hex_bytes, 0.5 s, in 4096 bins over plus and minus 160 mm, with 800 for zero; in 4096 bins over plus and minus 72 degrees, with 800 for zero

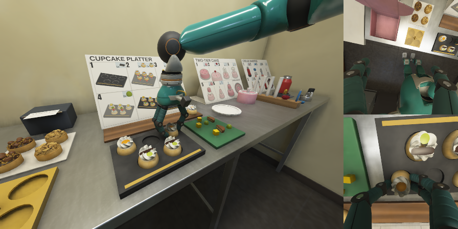R -1 201 329, 0 100 0, -85 0 -53, 36, tips 0 -27 145, 12 26 146, -12 26 147. L -341 -178 -16, 1 100 0, 77 -1 63, 126, tips 0 75 145, 12 -74 147, -12 -74 147. Base. Head -39 24. Camera 234, 0 41 91, 100 0 0

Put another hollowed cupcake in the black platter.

800800800800800800AC880079681380086681180085980B800800800800800800000800800800800800800800800800800800800800800
